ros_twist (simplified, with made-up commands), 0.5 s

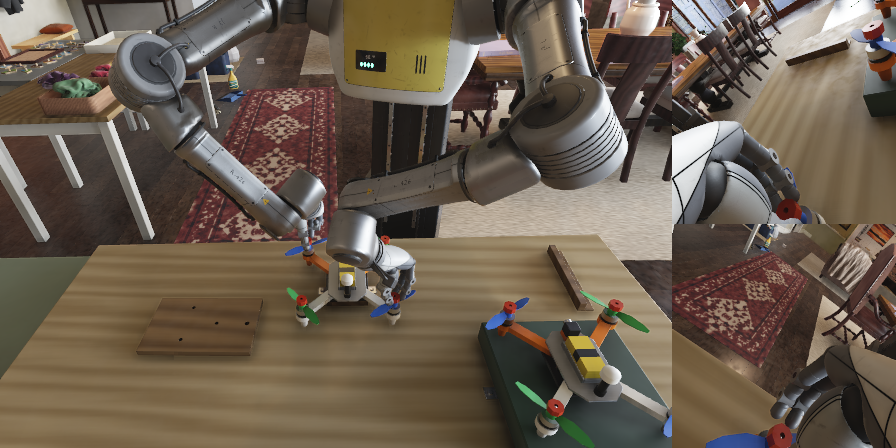R 275 -157 904, 0 0 -100, -94 -34 0, 31, tips 15 27 134, 26 74 136, 7 75 135, -11 44 71. L 386 96 904, 0 0 -100, 90 -43 0, 13, tips 16 -36 133, 25 -65 135, 6 -66 135, -11 -47 60. Base. Camera 976 220 1532, -74 -31 -59, -37 93 -3

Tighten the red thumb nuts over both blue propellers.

right_twist: {linear: {x: -0.002, y: 0.003, z: 0.001}, angular: {x: 0.00, y: 0.00, z: 0.06}}
right_gripper: {position: 0.019}
right_thumb: {thumb_x: 0.003, thumb_y: 0.011, thumb_z: 0.002}
right_index: {index_x: -0.002, index_y: -0.019, index_z: 0.000}
right_middle: {middle_x: 0.000, middle_y: -0.011, middle_z: 0.002}
right_ring: {ring_x: 0.000, ring_y: 0.000, ring_z: 0.000}
left_twist: {linear: {x: 0.000, y: -0.001, z: 0.000}, angular: {x: 0.00, y: 0.00, z: 0.00}}
left_gripper: {position: 0.015}
left_thumb: {thumb_x: 0.000, thumb_y: 0.030, thumb_z: 0.007}
left_index: {index_x: 0.002, index_y: -0.018, index_z: 0.005}
left_middle: {middle_x: 0.000, middle_y: -0.018, middle_z: 0.006}
left_ring: {ring_x: 0.000, ring_y: 0.000, ring_z: 0.000}
cmd_vel: {linear: {x: 0.000, y: 0.000}, angular: {z: 0.000}}
